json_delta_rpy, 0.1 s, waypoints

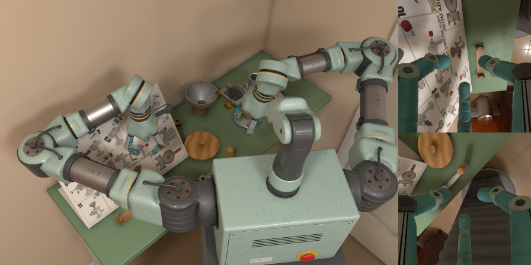R 386 -13 244, 12 17 -98, -69 -70 -21, 43, tips 0 -30 146, 25 14 146, -25 14 147. L 357 302 210, -1 0 -100, -52 -85 1, 45, tips 0 30 146, 26 -15 147, -26 -15 147. Base. Camera -398 221 1227, 61 -7 -79, -11 -99 0

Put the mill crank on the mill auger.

{"right": {"position": {"x": 4.7, "y": 16.7, "z": -31.9}, "rotation": {"roll": 6.1, "pitch": 2.1, "yaw": -17.4}, "grip": 0.32, "thumb": {"thumb_x": 0.0, "thumb_y": -0.8, "thumb_z": 0.3}, "index": {"index_x": 2.0, "index_y": 1.1, "index_z": 0.5}, "middle": {"middle_x": -2.0, "middle_y": 1.0, "middle_z": 0.5}}, "left": {"position": {"x": 0.0, "y": 0.3, "z": -0.1}, "rotation": {"roll": -0.3, "pitch": -0.1, "yaw": -0.6}, "thumb": {"thumb_x": 0.0, "thumb_y": -0.8, "thumb_z": -0.1}, "index": {"index_x": 0.3, "index_y": -0.3, "index_z": -0.1}, "middle": {"middle_x": 0.5, "middle_y": -0.2, "middle_z": -0.1}}, "base": {"forward": -0.1, "left": 0.7, "turn_left": 0.0}}
